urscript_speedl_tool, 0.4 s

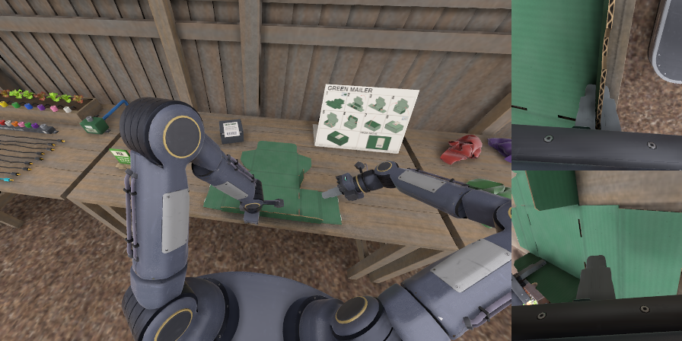R 276 641 409, -70 71 11, 70 70 -10, 0. L -7 679 347, 3 98 21, -14 21 -97, 3. Base. Head 8 50. Camera 701, 0 77 64, 100 0 0

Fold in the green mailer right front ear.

speedl(in_tool([-0.217, 0.036, -0.019, 0.00, 0.00, 0.00]), a=5) # right
rq_move(255) # right
speedl(in_tool([0.000, 0.000, 0.000, 0.00, 0.00, 0.00]), a=5) # left
rq_move(255) # left
set_base([0.000, 0.000, 0.000])
set_head([0.00, 0.00])
